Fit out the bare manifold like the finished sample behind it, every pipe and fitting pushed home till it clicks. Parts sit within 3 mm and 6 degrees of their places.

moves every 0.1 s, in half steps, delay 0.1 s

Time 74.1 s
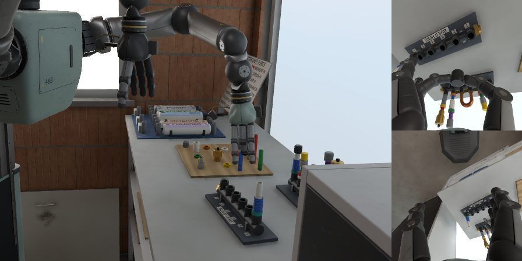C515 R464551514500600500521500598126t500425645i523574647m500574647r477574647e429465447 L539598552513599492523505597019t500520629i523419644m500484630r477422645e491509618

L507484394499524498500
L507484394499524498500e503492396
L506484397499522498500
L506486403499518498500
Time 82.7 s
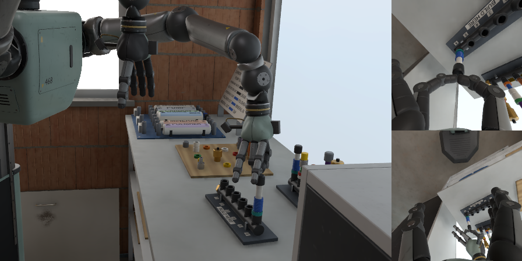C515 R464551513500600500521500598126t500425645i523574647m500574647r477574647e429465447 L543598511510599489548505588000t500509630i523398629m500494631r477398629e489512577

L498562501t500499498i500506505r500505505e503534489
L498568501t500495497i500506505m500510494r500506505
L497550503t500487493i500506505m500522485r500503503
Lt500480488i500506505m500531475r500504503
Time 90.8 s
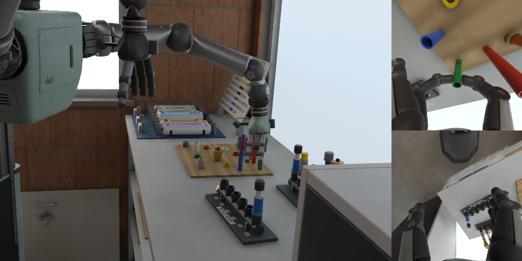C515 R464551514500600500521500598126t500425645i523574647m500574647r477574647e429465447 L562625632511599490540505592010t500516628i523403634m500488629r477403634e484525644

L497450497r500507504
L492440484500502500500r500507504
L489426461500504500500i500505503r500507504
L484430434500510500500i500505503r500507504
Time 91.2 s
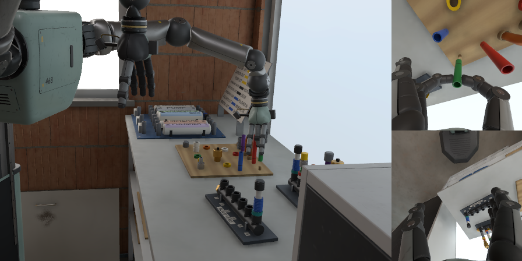C515 R464551514500600500521500598126t500425645i523574647m500574647r477574647e429465447 L562614629511599490541505591010t500516628i523411640m500488630r477412640e482518646

L479446410500516500500i500505503r500507504
L476466394500520500500i500504502r500507503
L475482392501524502500
L474490389500526500500e520486458
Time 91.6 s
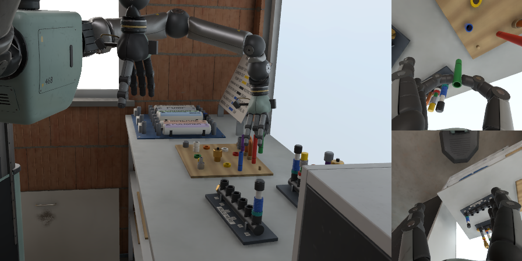C515 R464551514500600500521500598126t500425645i523574647m500574647r477574647e429465447 L558604610510599489552504585010t500516628i523417643m500488630r477421644e483513642

L474494389500528500500i500503501
L474494389500530500500
L472496389500530500500
L472494391500530500500i500503501
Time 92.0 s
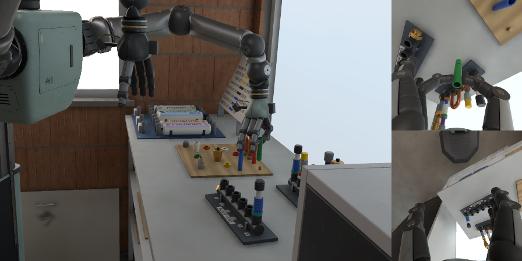C515 R464551514500600500521500598126t500425645i523574647m500574647r477574647e429465447 L553603585507599488569504572010t500516628i523420644m500488630r477423645e487511632

L472494391498532501500
L474494389498532501500e518492427
L474496391500530500500
L474494389500530500500
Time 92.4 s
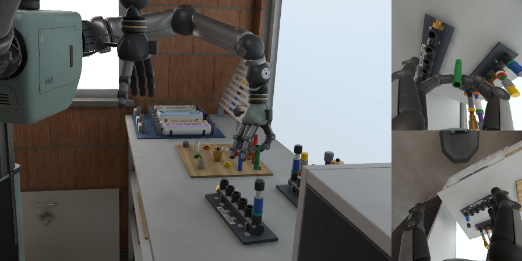C515 R464551514500600500521500598126t500425645i523574647m500574647r477574647e429465447 L547602562504599486584505554010t500516628i523422645m500488630r477423645e491509618

L472496391500528500500
L472498391499524498500
L474500397499520498500
L477502411500516500500
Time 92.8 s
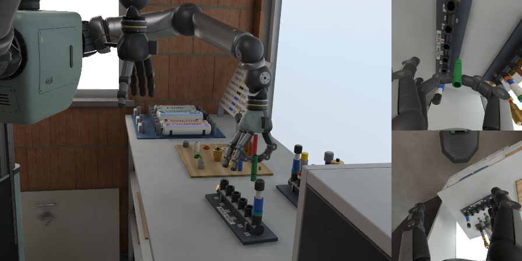C515 R464551513500600500521500598126t500425645i523574647m500574647r477574647e429465447 L542602541501599486592504538010t500516628i523422645m500488630r477423645e493509604

L481504428498512501500
L485508448497508499500
L491510472499504498500
L494508489
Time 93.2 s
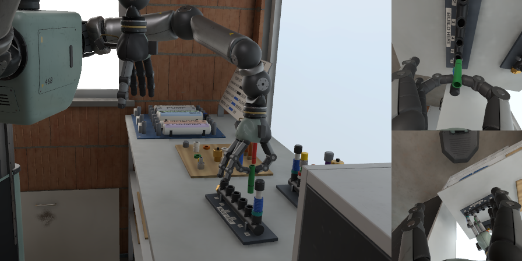C515 R464551513500600500521500598126t500425645i523574647m500574647r477574647e429465447 L538604523500599486596504528010t500516628i523422645m500488630r477423645e492512590

L497502499
hold
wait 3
L497500503
L497500505
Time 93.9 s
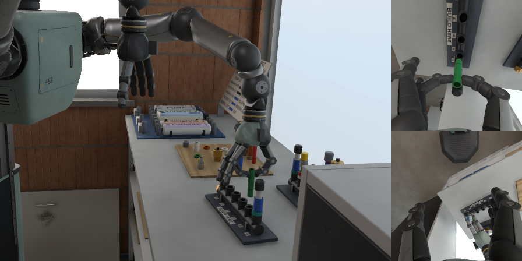C515 R464551513500600500521500598126t500425645i523574647m500574647r477574647e429465447 L538605522500599486596504528010t500516628i523422645m500488630r477423645e492512589

hold
hold
hold
Lt500488493i500497499m500518489r500497499
Lt500482488m500527480
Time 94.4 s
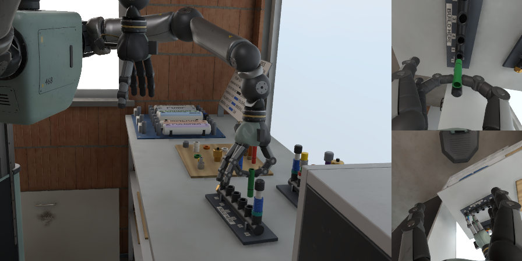C515 R464551513500600500521500598126t500425645i523574647m500574647r477574647e429465447 L538605523500599486596504528010t500516628i523422645m500488630r477423645e492512590

Lt500481486i500499500m500528477r500498500
Lt500480486m500530477r500501500
Li500502501r500502501
Lm500530476
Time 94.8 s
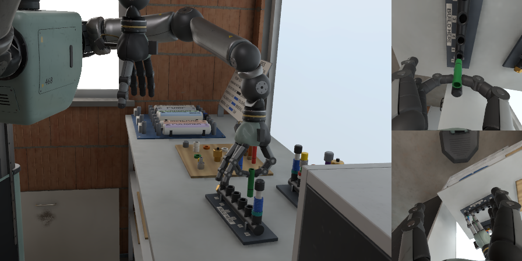C515 R464551513500600500521500598126t500425645i523574647m500574647r477574647e429465447 L538605523500599486596504528010t500515628i523420644m500488630r477420644e492512590

L498500501t500480486
L498508501501500502500
L498518501
L500524500
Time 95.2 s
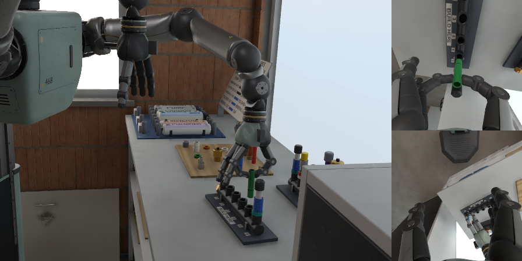C515 R464551513500600500521500598126t500425645i523574647m500574647r477574647e429465447 L538606523499599486596505528009t500515629i523421645m500488630r477422645e492513588

L501526502500500500500
L499522503
L499518503
L498512501
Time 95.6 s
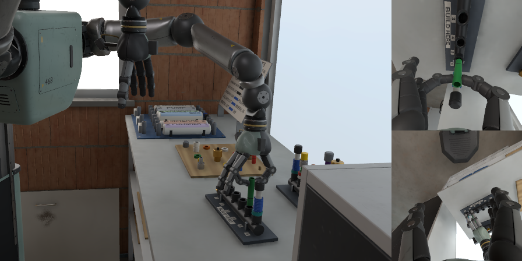C515 R464551513500600500521500598126t500425645i523574647m500574647r477574647e429465447 L539612523499599486596505528009t500515629i523421645m500488630r477422645e493517588

L496510501e499504490
L496506501
hold
hold
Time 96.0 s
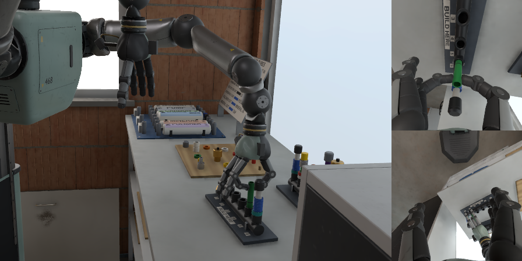C515 R464551513500600500521500598126t500425645i523574647m500574647r477574647e429465447 L539614522499599486596505528009t500515629i523421645m500488630r477422645e493517587

L499498503
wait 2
L498510501t500484490i500501500m500524483
L498520501t500494497m500510495
Lt500501500i500499500m500501500
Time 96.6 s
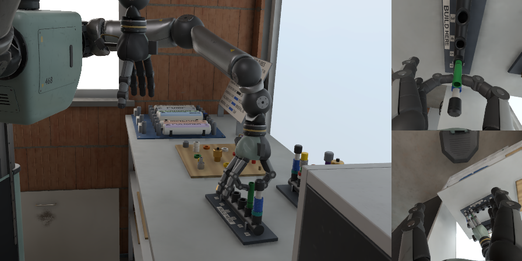C515 R464551513500600500521500598126t500425645i523574647m500574647r477574647e429465447 L539615523499599486596505528009t500515629i523422645m500488630r477422645e493518587

L496502501i500499500m500499500
Lt500501500
L497500503t500501500m500499500
Lt500503500m500498500
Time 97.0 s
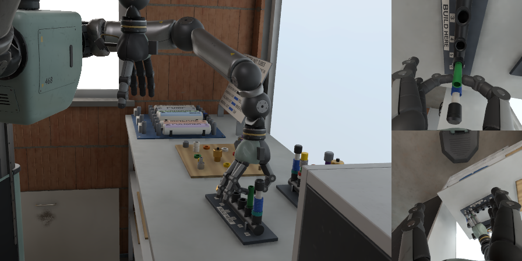C515 R464551513500600500521500598126t500425645i523574647m500574647r477574647e429465447 L539617522499599486596505528013t500517629i523421645m500487631r477422645e493519587

L498498501t500506500i500492496m500493500r500492496
L498490501t500506500i500486492r500486492
L496482501t500502500i500486492m500496500r500484491
L496474501i500488492m500499500r500487491
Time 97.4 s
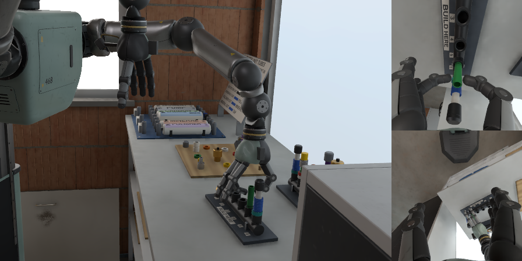C515 R464551513500600500521500598126t500425645i523574647m500574647r477574647e429465447 L539616523499599486596505528023t500522629i523412640m500481631r477412640e493518587

L496470501498500501500i500491493r500489492
L496476501t500499500r500496496
L496484501i500496497
Li500493494r500496496
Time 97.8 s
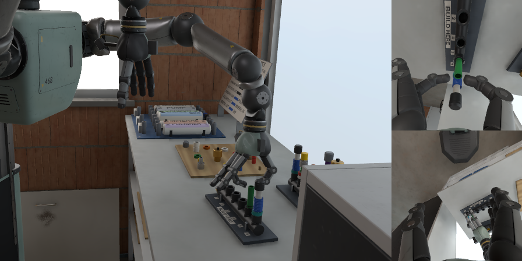C515 R464551513500600500521500598126t500425645i523574647m500574647r477574647e429465447 L539611523499599485596505528023t500521629i523403634m500481631r477403634e493515588

Li500496497r500494495
Li500497497
hold
hold
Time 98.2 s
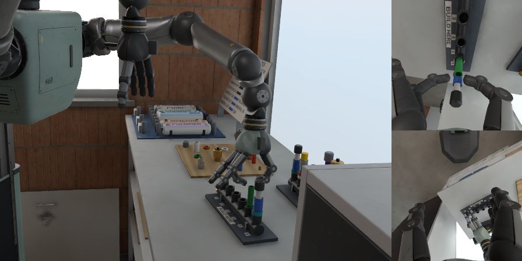C515 R464551513500600500521500598126t500425645i523574647m500574647r477574647e429465447 L539610523499599485596505528023t500521629i523399630m500481631r477399631e493515588

Lt500497500m500504500
Lt500495500m500505500
Lm500505500
Lt500496500m500505500
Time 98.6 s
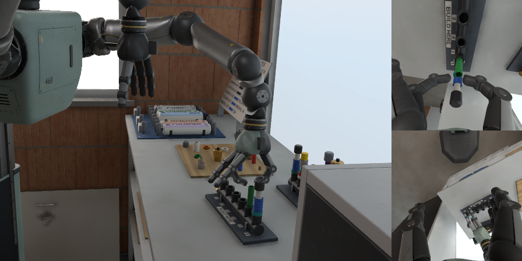C515 R464551513500600500521500598126t500425645i523574647m500574647r477574647e429465447 L539610523499599485596505528017t500518629i523397629m500484631r477398630e493515588

Lt500497500m500505500
Lt500497500m500505500
Lt500497500m500505500
Lt500496500m500505500
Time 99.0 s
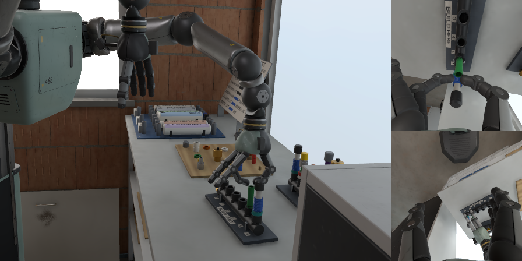C515 R464551513500600500521500598126t500425645i523574647m500574647r477574647e429465447 L539610523499599485596505528008t500515629i523397629m500490631r477398630e493515588

Lt500496500m500505500
Lt500496500m500504500
Lt500495500
L499502503t500495500
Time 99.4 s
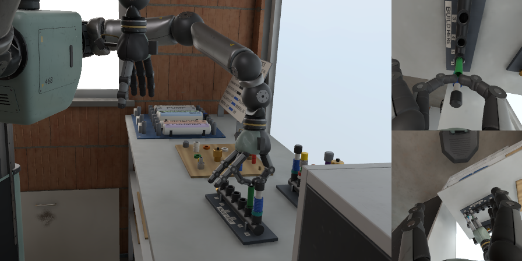C515 R464551513500600500521500598126t500425645i523574647m500574647r477574647e429465447 L539610523499599485596505528000t500511629i523397629m500495631r477398629e493515588

L498520501t500500499m500502499
L497546499t500498498i500503503m500505497r500502501
L496552499t500495497i500505505m500511494r500503503
L494548502t500487493i500506505m500523485r500504503
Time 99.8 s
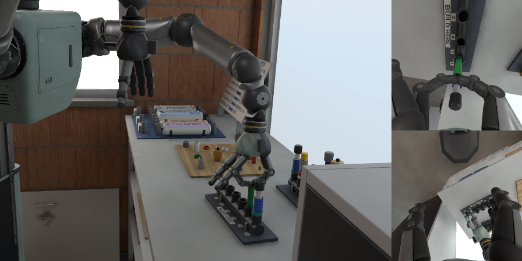C515 R463551514500600500521500598126t500425645i523574647m500574647r477574647e429465447 L539612522499599485596505528000t500508626i523398629m500494629r477398630e493517588

Lt500480488i500506505m500532475r500506505
Lt500480488i500506505m500533474r500506505
Li500506505r500506505
L494530502t500484491i500504503m500530479r500504502
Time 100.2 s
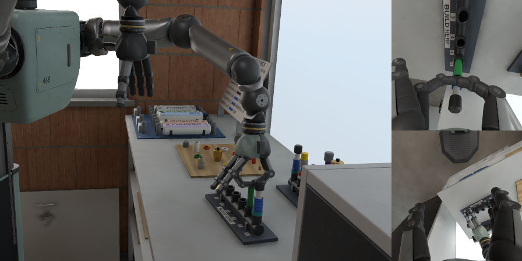C515 R463551514500600500521500598126t500425645i523574647m500574647r477574647e429465447 L539613522500599485596505528000t500507624i523405636m500494626r477405635e493518587

L494504502t500497499i500497498m500512493r500498498
L496484501501500502500t500514504i500491493m500488503r500492493
L496470501t500520505i500491492m500478503r500489491
L494454519499498498500i500494495
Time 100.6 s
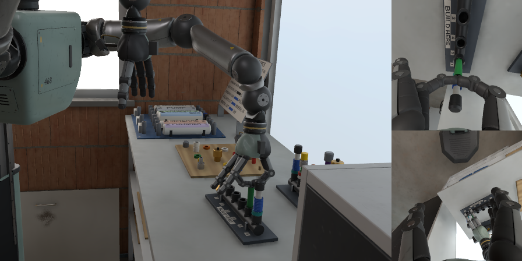C515 R465552513500600500521500598126t500425645i523574647m500574647r477574647e429465447 L539611522498599486596506528003t500512626i523403634m500492628r477406637e493515588

L492448551499496498500t500512503i500496496r500494495
L493456582500492500500r500494494e500466576
L496476602499488503500r500496496
L498494608499486503500t500501499i500496497r500496496
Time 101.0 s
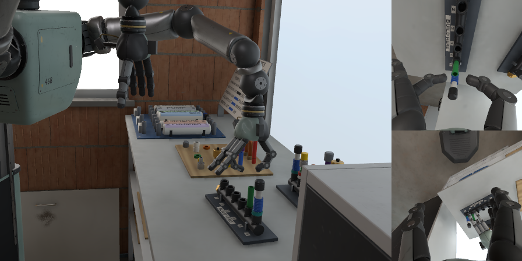C515 R463551513500600500521500598126t500425645i523574647m500574647r477574647e429465447 L538602535500599485594505533035t500527630i523400632m500474630r477400632e492509605

L498502610500484500500i500496496
L497506611502480499500
L493506608500480500500i500499499
L493506608500480500500e476502582
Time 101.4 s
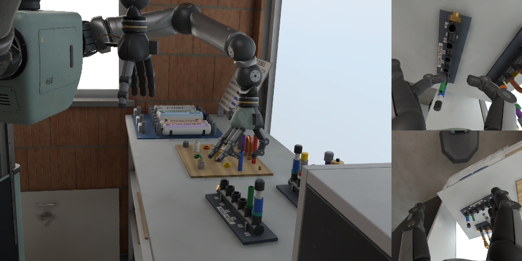C515 R464551514500600500521500598126t500425645i523574647m500574647r477574647e429465447 L538603559502599485589505545036t500528629i523398629m500474630r477401632e489509627

L495508611500478500500e473500576
L497508611500476500500
L495510611501476502500
L494510609503476501500
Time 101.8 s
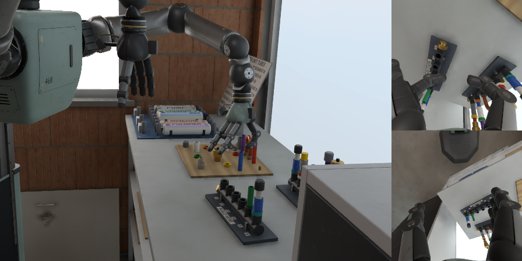C515 R464551514500600500521500598126t500425645i523574647m500574647r477574647e429465447 L537605583504599485580506560036t500528629i523397629m500474630r477401632e482510645

L496508609502476499500
L493506608500476500500
L494506609500474500500
L494506609502474499500e461508547
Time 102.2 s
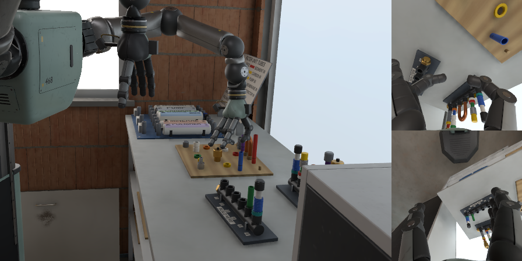C515 R464551514500600500521500598126t500425645i523574647m500574647r477574647e429465447 L537607607506599486568506573036t500528629i523397629m500474630r477401632e472514659

L495508607502476499500e464508539
L495508607502476499500e464512537
L494508609500476500500e463512535
L493506606500476500500
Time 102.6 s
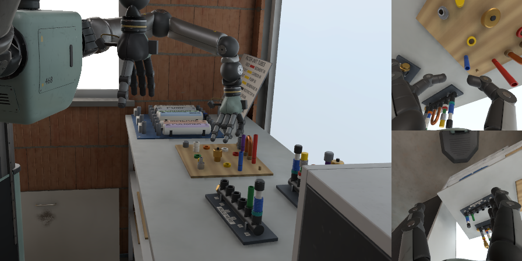C515 R464551514500600500521500598126t500425645i523574647m500574647r477574647e429465447 L536609631509599488553505585036t500528629i523397629m500474630r477401632e463516668

L494506609502476499500
L493506608502478499500
L493508608502480499500
L495516605500482500500
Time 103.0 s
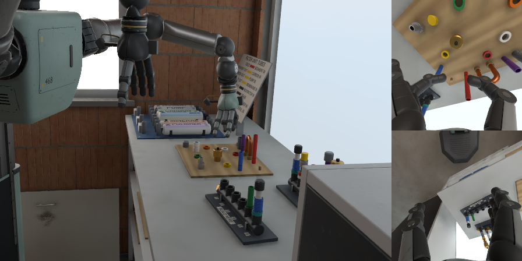C515 R464551514500600500521500598126t500425645i523574647m500574647r477574647e429465447 L535611656511599490537505593036t500528629i523397629m500474630r477401632e456519674

L494526603500484500500
L495540592502484499500
L494556578502486499500e512534492
L495562556502490499500
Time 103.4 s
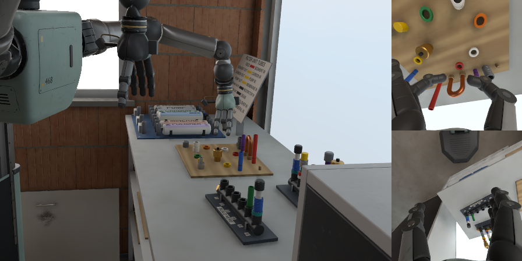C515 R464551514500600500521500598126t500425645i523574647m500574647r477574647e429465447 L535618677512599491526506596036t500528629i523397629m500474630r477401632e456524674

L496560533
L498546513
L497530503
L497514499
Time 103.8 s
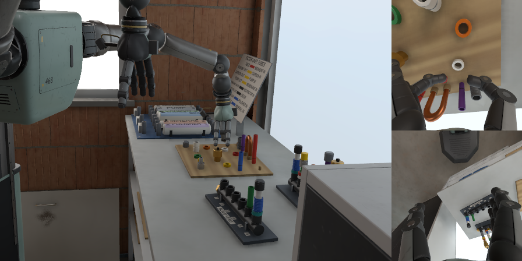C515 R464551514500600500521500598126t500425645i523574647m500574647r477574647e429465447 L535631684512599492523505597036t500528629i523397629m500474630r477401632e459529673

hold
hold
hold
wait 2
L496496495
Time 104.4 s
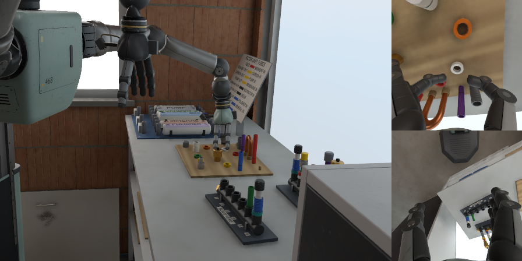C515 R464551514500600500521500598126t500425645i523574647m500574647r477574647e429465447 L535632684512599492523505597036t500528629i523397629m500474630r477401632e459529673

hold
hold
hold
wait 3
L497508497
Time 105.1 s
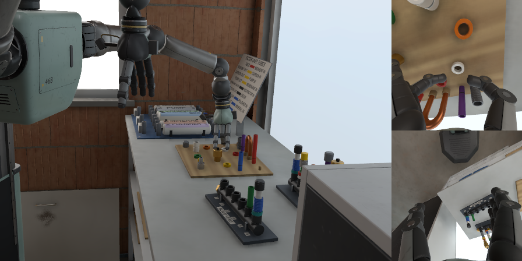C515 R464551514500600500521500598126t500425645i523574647m500574647r477574647e429465447 L535632684512599492523505597036t500528629i523397629m500474630r477401632e458529673

L497518497
L497526497
L499530496
L497526499
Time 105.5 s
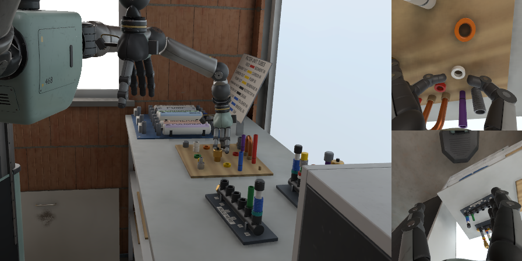C515 R464551514500600500521500598126t500425645i523574647m500574647r477574647e429465447 L534638683512599492523505597036t500528629i523397629m500474630r477401632e460532672

L497514499
hold
L497502497t500501501
hold
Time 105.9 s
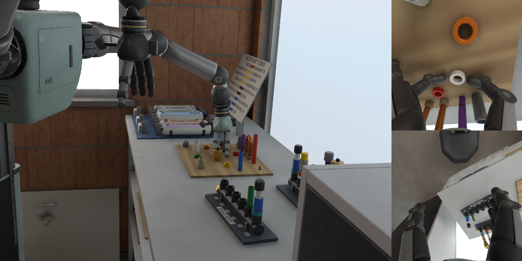C515 R464551514500600500521500598126t500425645i523574647m500574647r477574647e429465447 L534640683512599492523505597036t500527628i523397629m500474630r477401632e460533671

hold
Lt500501502
hold
Lt500502502
hold
Lt500500502m500502500r500497497
Lt500496501m500505500
hold
Lt500496501m500505500
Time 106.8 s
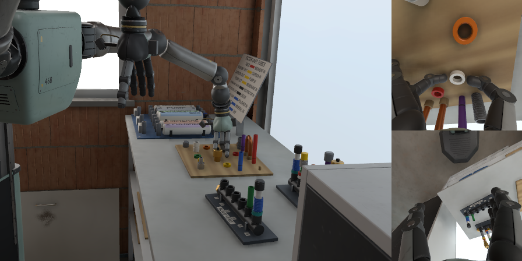C515 R464551514500600500521500598126t500425645i523574647m500574647r477574647e429465447 L535640684513599493523504597031t500526628i523397629m500478630r477401633e460533671

Lm500505500
Lm500505500
Lt500497501m500505500
Lt500501500i500501501m500502499
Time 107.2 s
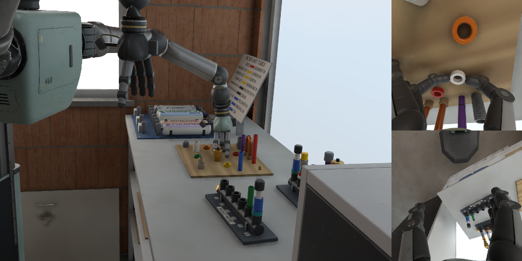C515 R464551514500600500521500598126t500425645i523574647m500574647r477574647e429465447 L535640684513599493523504597025t500524628i523397629m500481631r477401633e460533671

Lt500498499i500505504m500505497r500499499
Lt500495498i500506505m500509495r500502502
L497498497i500506505r500505504
L497484497t500493499i500506505m500509496r500506504
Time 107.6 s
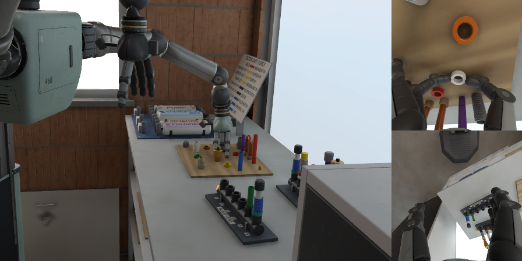C515 R464551514500600500521500598126t500425645i523574647m500574647r477574647e429465447 L535640683512599492523505597023t500524628i523401633m500483630r477404635e460533671

L496466495i500506505r500506504
L497432491t500494498i500507505m500508497r500505504
L496408482t500497499i500507504m500505499r500507504
L497400465500504500500i500505504r500505503
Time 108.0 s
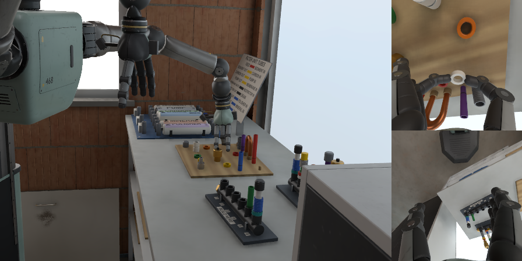C515 R464551514500600500521500598126t500425645i523574647m500574647r477574647e429465447 L535627681513599492523505597023t500523628i523410639m500483630r477412640e456528674

L499404446500510500500t500496499i500506504m500506498
L500420424500514500500i500506503m500508496r500503502
L503440406500516500500t500495498i500502501m500509496e506472494
L502462396501518502500i500502501m500510495
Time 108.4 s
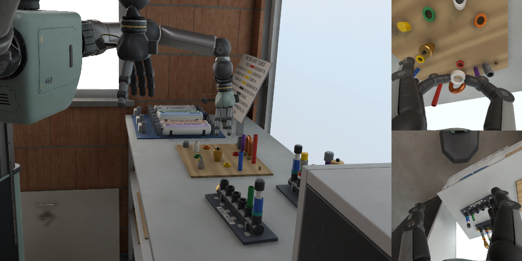C515 R464551514500600500521500598126t500425645i523574647m500574647r477574647e429465447 L535610666512599491532504595023t500523629i523416643m500483631r477416643e454522676

L501476388499518503500i500503502m500508496r500501500
L501488388498520501500t500497499i500503502m500505498
L503490387500522500500i500501500r500499499
L501494388500522500500i500497498r500500499
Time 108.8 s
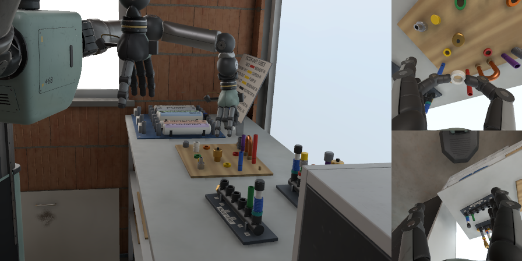C515 R464551514500600500521500598126t500425645i523574647m500574647r477574647e429465447 L536607642510599490546504589023t500523629i523418644m500483631r477417643e460520671

L500492386500524500500i500497498m500505498
L500492386500524500500i500499499r500499500e544486460
L501492388498524501500e544484456
L501492388498526501500e548488448
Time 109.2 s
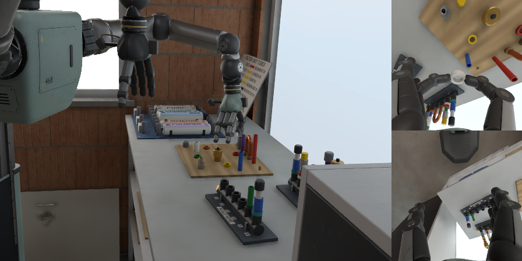C515 R464551514500600500521500598126t500425645i523574647m500574647r477574647e429465447 L536606618508599488561505579023t500523629i523417642m500482631r477416642e469517663

L501492388499526498500e547488444
L502492386499526498500i500499500r500499499
L501492388500524500500
L500492386500526500500
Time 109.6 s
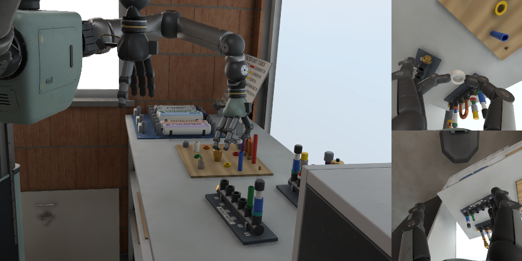C515 R464551514500600500521500598126t500425645i523574647m500574647r477574647e429465447 L537605593506599487575504566023t500523629i523416642m500482631r477416642e479515650

L500492384500526500500
L500494386499524498500
L500494386497522499500e536490412
L499492389498522501500e532490407
